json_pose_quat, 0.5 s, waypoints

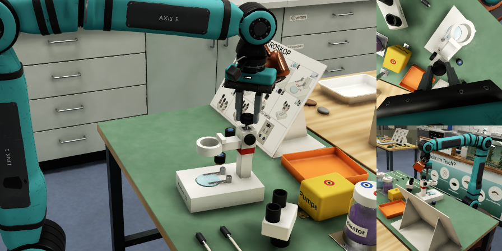R 483 -322 209, 0 0 -100, -38 92 0, 31. Camera -392 -940 685, 66 61 -43, 69 -73 1
{"arm": {"position": [0.483, -0.322, 0.209], "rotation": [0.000, -0.196, 0.981, -0.001], "gripper": 0.031}}

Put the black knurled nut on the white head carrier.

{"arm": {"position": [0.483, -0.322, 0.195], "gripper": 0.000}}
